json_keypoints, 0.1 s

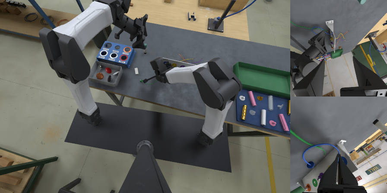R 475 -25 46, 80 -19 -57, 57 54 62, 2. L 501 94 238, 20 -77 -60, 96 4 27, 75. Camera 9 9 680, 36 6 -93, 16 -99 0
{"right": {"points": [378.3, -2.0, 113.5, 468.4, -31.1, 39.0, 480.7, -19.4, 52.4]}, "left": {"points": [476.7, 186.6, 310.2, 546.5, 95.6, 250.9, 455.1, 92.0, 225.1]}}

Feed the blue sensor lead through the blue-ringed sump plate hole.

{"right": {"points": [378.8, -2.2, 110.6, 469.4, -31.7, 36.9, 480.7, -20.9, 49.3]}, "left": {"points": [476.8, 186.3, 310.5, 546.4, 95.3, 251.1, 455.1, 91.8, 225.2]}}
